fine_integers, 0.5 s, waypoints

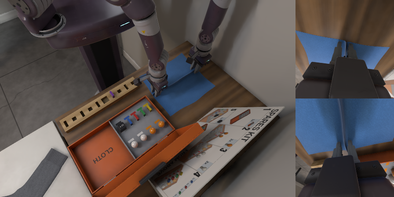R 358 101 13, 0 0 -100, 100 6 0, 20. L 340 345 13, 0 0 -100, 100 7 0, 20. Base. Camera 698 -140 710, -41 24 -88, 50 87 0
35832,10115,1324,21510,22871,-10,1983,33964,34482,1324,21359,23025,7,1972,0,0,0

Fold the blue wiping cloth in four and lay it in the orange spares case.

35835,10107,1046,21515,22880,-23,774,33948,34460,1073,21371,23027,-28,770,-2,1,-2
